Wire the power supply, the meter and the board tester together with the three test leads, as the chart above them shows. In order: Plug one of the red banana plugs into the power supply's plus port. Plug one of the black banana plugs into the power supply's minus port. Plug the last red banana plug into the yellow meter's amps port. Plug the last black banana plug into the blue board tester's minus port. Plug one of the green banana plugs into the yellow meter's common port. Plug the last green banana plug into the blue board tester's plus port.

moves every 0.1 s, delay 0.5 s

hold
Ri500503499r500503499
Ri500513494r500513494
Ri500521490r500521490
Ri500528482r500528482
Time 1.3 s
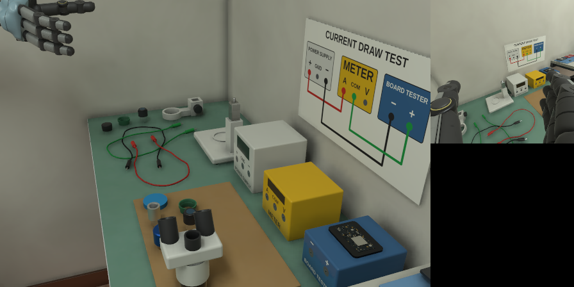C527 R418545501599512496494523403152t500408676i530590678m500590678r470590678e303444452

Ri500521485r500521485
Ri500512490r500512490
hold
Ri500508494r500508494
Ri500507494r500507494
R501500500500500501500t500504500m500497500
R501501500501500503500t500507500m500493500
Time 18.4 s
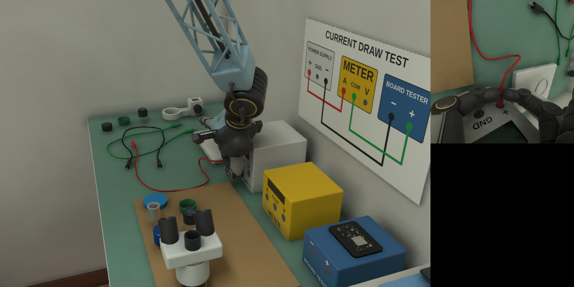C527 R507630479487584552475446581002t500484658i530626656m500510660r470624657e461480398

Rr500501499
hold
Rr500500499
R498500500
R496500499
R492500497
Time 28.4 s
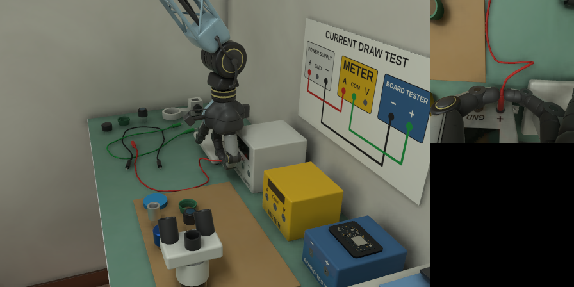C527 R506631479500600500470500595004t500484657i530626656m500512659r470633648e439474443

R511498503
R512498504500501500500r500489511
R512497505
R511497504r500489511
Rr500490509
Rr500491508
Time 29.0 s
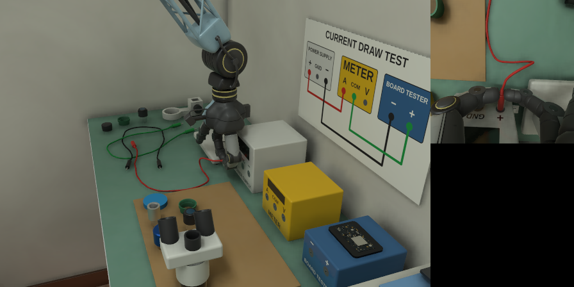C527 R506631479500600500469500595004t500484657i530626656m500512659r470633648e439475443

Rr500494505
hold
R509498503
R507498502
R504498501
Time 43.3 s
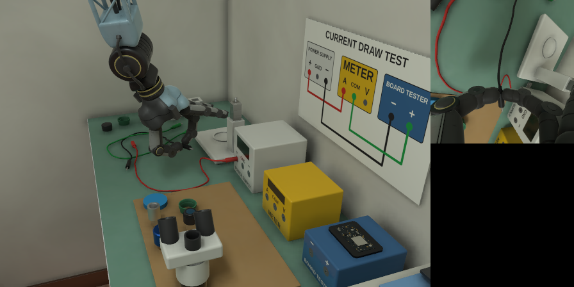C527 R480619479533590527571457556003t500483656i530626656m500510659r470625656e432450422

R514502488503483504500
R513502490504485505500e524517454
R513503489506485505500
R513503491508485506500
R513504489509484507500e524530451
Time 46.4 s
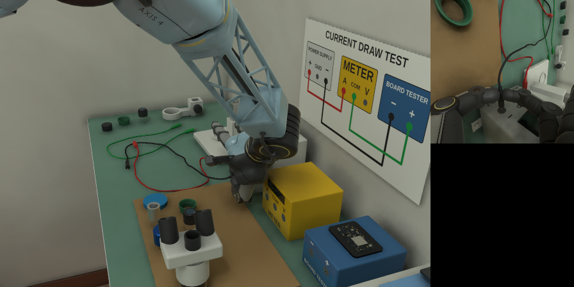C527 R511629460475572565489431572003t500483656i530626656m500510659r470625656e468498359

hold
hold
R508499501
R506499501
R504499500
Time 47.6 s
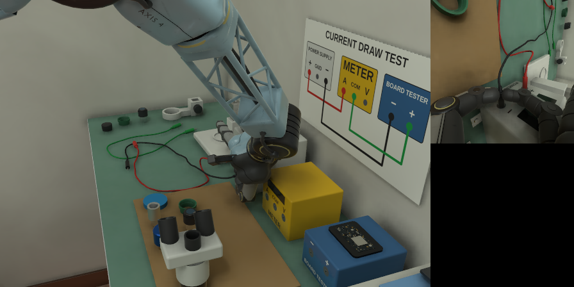C527 R513629461479572566490431572003t500483656i530626656m500510659r470625656e468498359

R500500500500498502500t500509495m500484490
R501500500t500499500i500501500m500499500
Rm500500501
Rm500501500
R501500500t500499500
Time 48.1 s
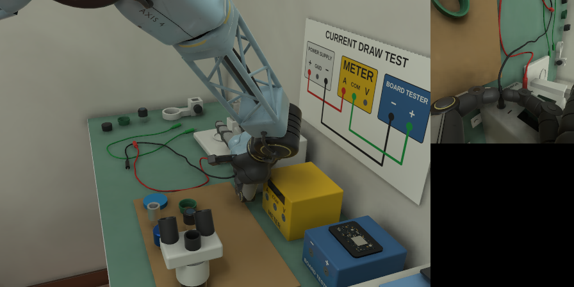C527 R513629460478572565490432572003t500483656i530626656m500510659r470625656e469498359

Rt500499500i500499501m500501499
Rt500495500m500505499
Rt500491501i500499501m500511499
Rm500510500
Rt500497501m500506501
Rt500501501
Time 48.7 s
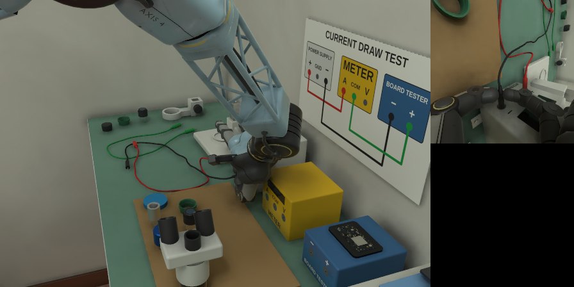C527 R513629460477572565490432572006t500482657i530626655m500511660r470625656e469498359

R501498498
R501495497500499501500
R499492497498500500500r500499501
R495490498496502498500t500501500
R490486501493505496500
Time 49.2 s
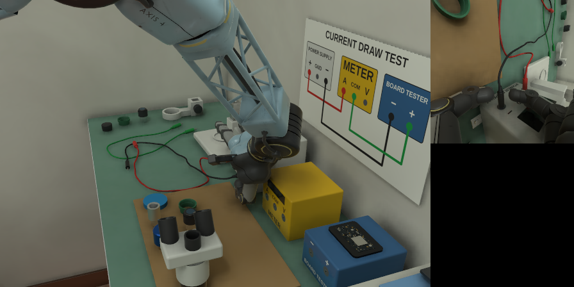C527 R513629460477572565490432572023t500474657i530625656m500521660r470625656e469498360

R487484503490508494500
R483484509488510492500
R480486513487512491500
R479490515488513491500
R480493516489513491500
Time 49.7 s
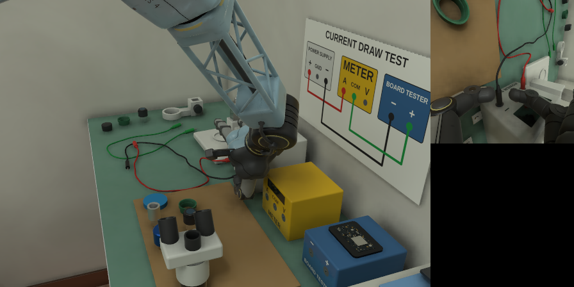C527 R512626459480575563491435575021t500476658i530625656m500521660r470625657e467493360

R481496516490512492500e475467553
R481496516493511493500
R482498515495510494500
R483499515496510495500
R482500516496510496500
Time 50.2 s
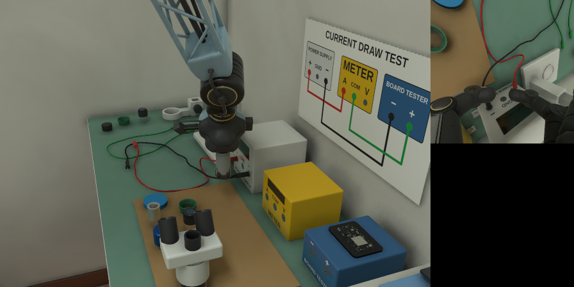C527 R504620464500587549499451587021t500477658i530625656m500521660r470624657e457469377

R480500517497511496500
R477499520499513497500
R474500523500514498500e470491548
R470500527502516500500e469493548
R463500532504518504500e470495543
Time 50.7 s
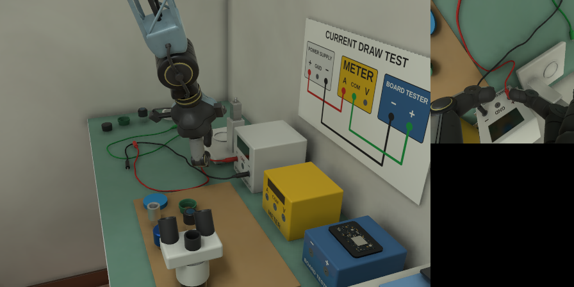C527 R494619472521591536513461591021t500477658i530625656m500521660r470624657e445456400

R459500535505520508500e472496538
R459500536505520511500e473497534
R463500534504518512500
R470500527502515511500
R475500523500512510500
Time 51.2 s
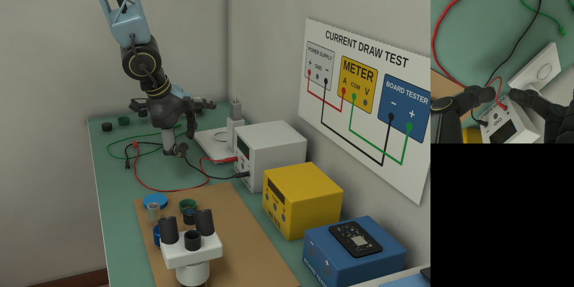C527 R481619484531590530536460584021t500477658i530625656m500521660r470624657e432451424

R478500521499511509500
R481501518498510508500e464504533
R484502515497509507500
R485502513497508507500
R484502515497508506500e473508524
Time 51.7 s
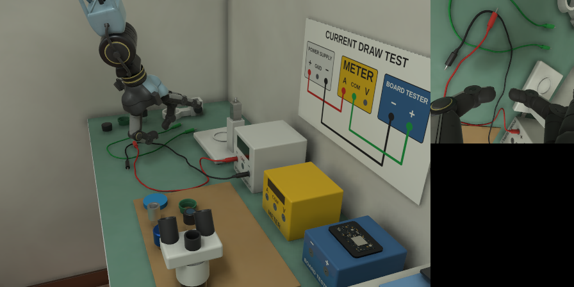C527 R462619501523593527568464564021t500477658i530625656m500521660r470624657e417449442

R482505516495510507500e472512527
R480508519492512508500e468519533
R480510520491511507500
R483511517491510505500
R489509511494507503500
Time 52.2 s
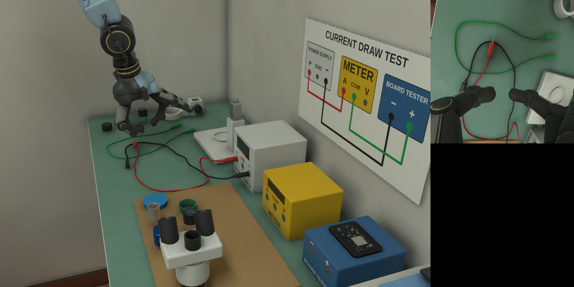C527 R452619510514597521582477552021t500477658i530625656m500521660r470624657e399451458

R493508507496504502500
R497505503498502501500
hold
hold
hold
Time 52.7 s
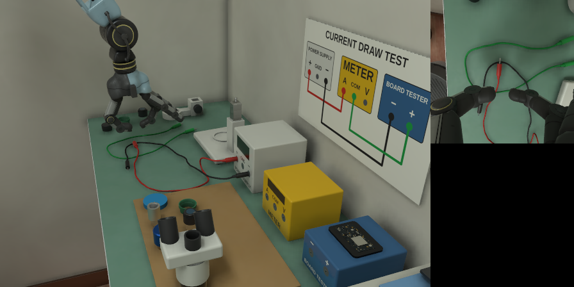C527 R443624519504600506593494537021t500477658i530625656m500521660r470624657e384461474

R501501500
R500506500t500501500i500499501m500498500
R500511501t500504498i500496504m500493497r500497503
R500519502500501500500t500501500i500499501m500499500r500501500
R500526502t500504498i500496503m500494497r500497503
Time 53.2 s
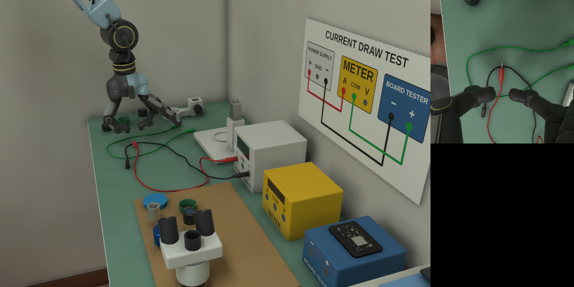C527 R441626520503600503594496535021t500477658i530625656m500521660r470624657e381465478

R500527501t500500501i500501499m500502502r500501499
R500522501i500504496
R500515500i500505496m500503502
R500509500i500505496r500502498
R500504500
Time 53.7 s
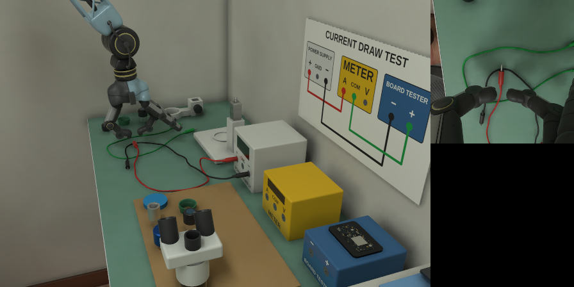C527 R442632520503600503594496534015t500479657i530623658m500517659r470624658e382468479

Ri500502498
Rr500503497
hold
Rt500501501m500498500r500503498
Rt500504501m500495500
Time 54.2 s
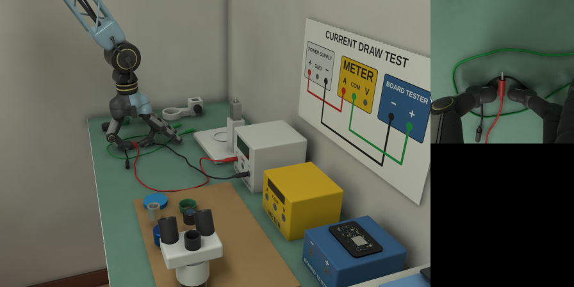C527 R441640521503600503594496534016t500479657i530624658m500519660r470623659e386475483

hold
Rm500495500
Rt500498501m500495500
Rm500495500
Rt500503499i500501499m500494497r500499501
Rt500512495i500498501m500483489r500494505
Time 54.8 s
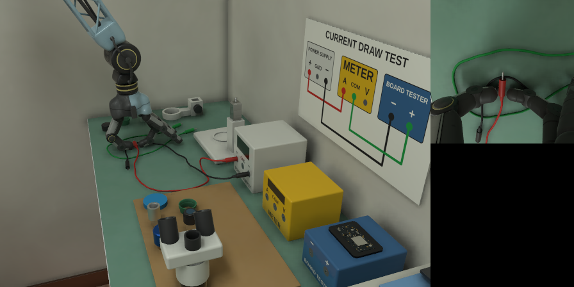C527 R441640521503600503594496534013t500480657i530623659m500516660r470624658e386475483

Rt500520489i500495504m500473479r500493506
Rt500521488i500492506m500471478r500492506
Rt500521488i500494505r500492506
Ri500495504r500492506
Ri500495503m500471479r500492505
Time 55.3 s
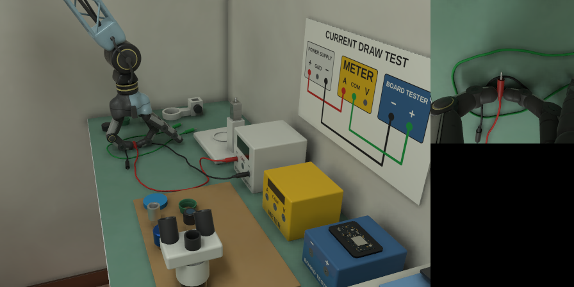C527 R441640521503600503594496534007t500480657i530622659m500511660r470624657e386475482

Rr500492505
Rt500521487i500496503r500492505
Ri500501499m500470478r500504497
R499503499i500512491r500517487
Ri500514488r500518486
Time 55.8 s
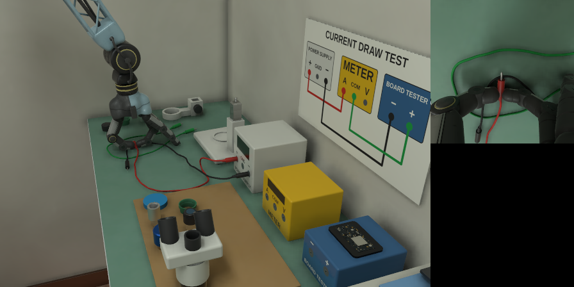C527 R442640521504600503594496534003t500483657i530613667m500509658r470614665e386475482

Rt500520488r500516486
Ri500509492r500505495
Ri500503497r500501499
Ri500501499
hold
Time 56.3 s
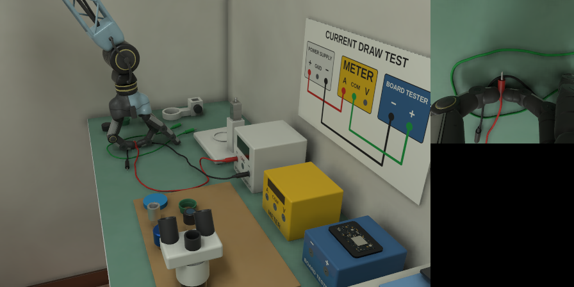C527 R442640521504600504594495534002t500484657i530612668m500510659r470615664e385475482

hold
hold
R500494499
R500486499
R500480500
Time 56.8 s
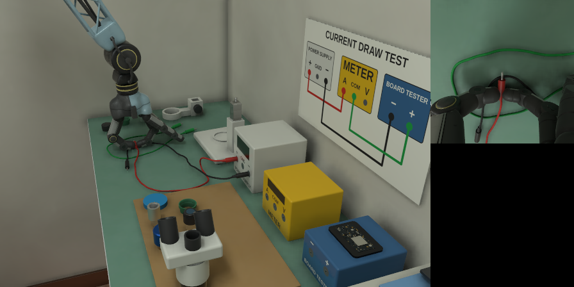C527 R442640521503600503594496534002t500484657i530617664m500510659r470628654e386475482

R500480500
R500487500
hold
hold
hold
hold
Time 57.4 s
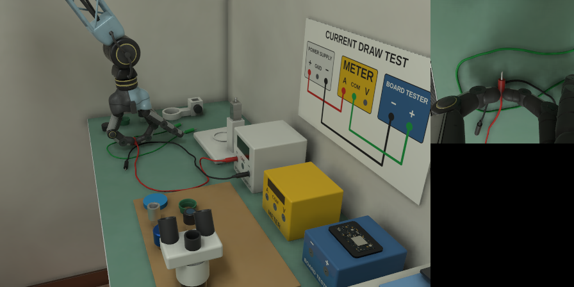C527 R442636521503600503594496534002t500485657i530617664m500510660r470628653e384471481

hold
hold
hold
hold
hold
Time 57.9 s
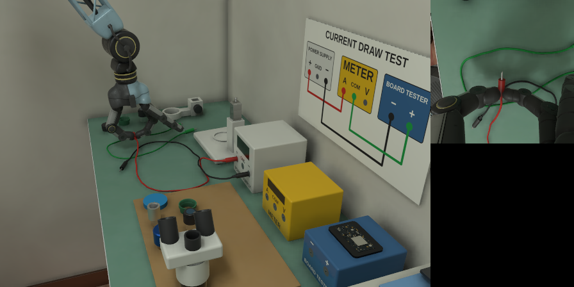C527 R442632521503600503594496534002t500485657i530617664m500510660r470628653e383469480

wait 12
R502498497501502499500
R505496494502504498500
R509492488503507497500
R513490483505509496500
R517487477507512495500
R520484473509514494500e515475475
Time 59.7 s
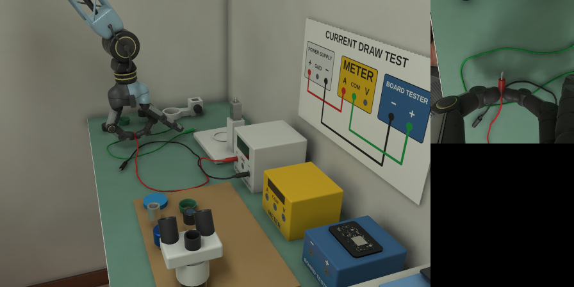C527 R442632521503600503594496534002t500485657i530617664m500510660r470628653e383469480

R520485474508514494500e517477475
R517488478507512496500e523481474
R516491481507511497500e530483470
R515492481507510497500e535485466
R514493481506509498500
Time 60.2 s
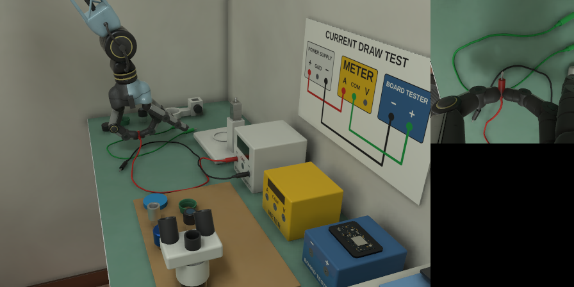C527 R447628514510599509597488520002t500485657i530617664m500510660r470628653e386462474

R513494483505508498500
R512496484505507499500
R512495485506508499500e535495464
R515495482506509499500e532497464
R517496479506511500500e532498463
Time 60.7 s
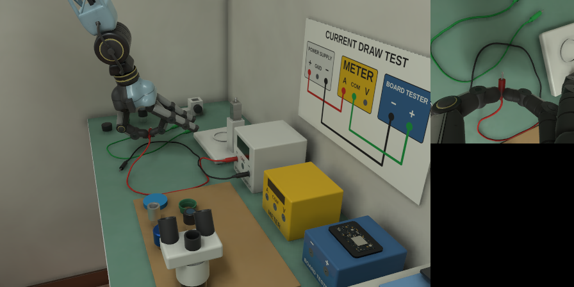C527 R456622502522596519598479496002t500485657i530617664m500510660r470628653e399452459

R520498475507512500500e530500463
R524498470507514500500e529501462
R528500465507517501500
R531500462506519502500
R533501461504519503500
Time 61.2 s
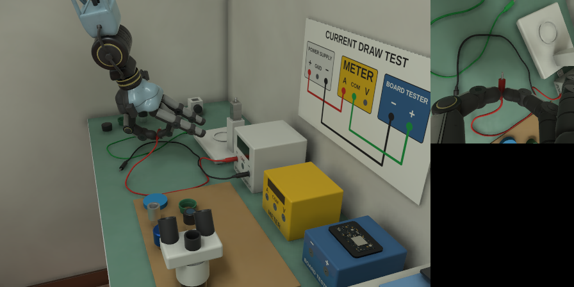C527 R463619494528593524595477479002t500485657i530617664m500510660r470628653e416448441

R532500462502519502500
R531500463500520502500
R531502463498520501500
R530504465496520500500
R527506469494519499500
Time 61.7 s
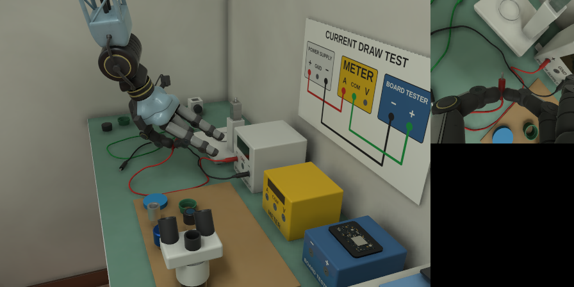C527 R477619477534590526585482451002t500485657i530617664m500510660r470628653e431449421

R523506474494516498500e486509541
R520506478494514497500e490512535
R520509476493515497500e493516533
R521513476492517495500e497522533
R523516474491518494500
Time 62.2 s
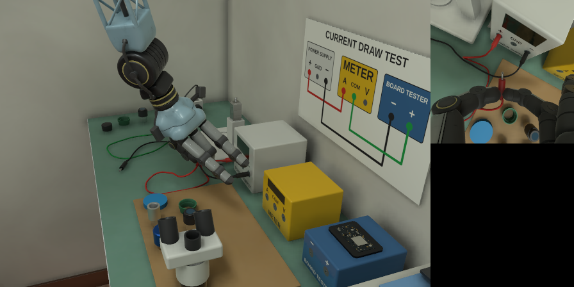C527 R493620457539591513563484424002t500485657i530617664m500510660r470628653e432449421

R522518475491517493500
R519517478493514494500
R514515484494510494500
R511512488496507495500
R506509494497504497500
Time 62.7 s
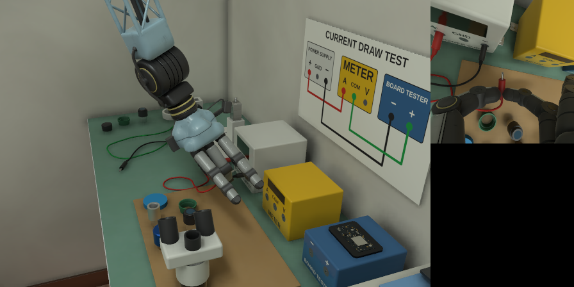C527 R504624443543590492537474411002t500485657i530617664m500510660r470628653e428456438

R502506497
hold
hold
hold
hold
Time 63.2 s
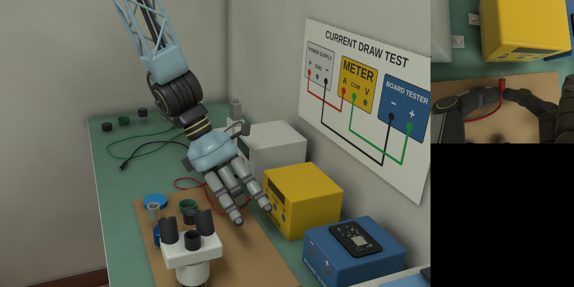C527 R514632432547583471513461409002t500485657i530617664m500510660r470628653e433469446

hold
hold
R501500500500501500500
hold
R500500500
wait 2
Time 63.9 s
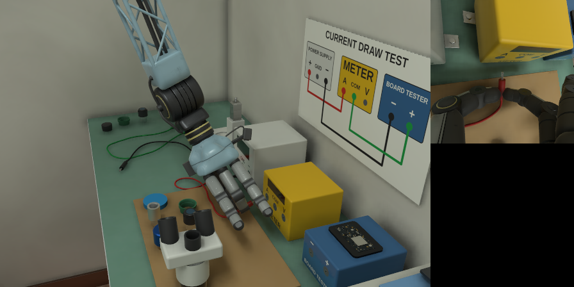C527 R514634431548582469512460409002t500485657i530616664m500510660r470628653e434471447

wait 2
R501499500499500502500
R502498500498500505500
R503497500497500508500
R503496501497500511500
R504495502496500514500
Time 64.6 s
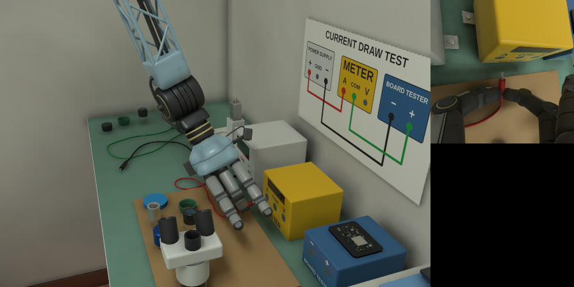C527 R514634431547582469511460409002t500485657i530616664m500510660r470628653e434471447

R505495502495501516500
R505495502495501517500
R505496503496500516500
R506496502497500512500
R506498502498500507500
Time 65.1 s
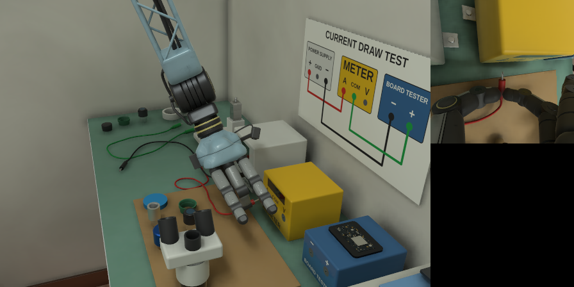C527 R515633432537586465516457411002t500485657i530616664m500510660r470628653e440470436

R506499502499500503500
R506499502
R508500503
R510500503r500499501
R513500504i500506495e502506502
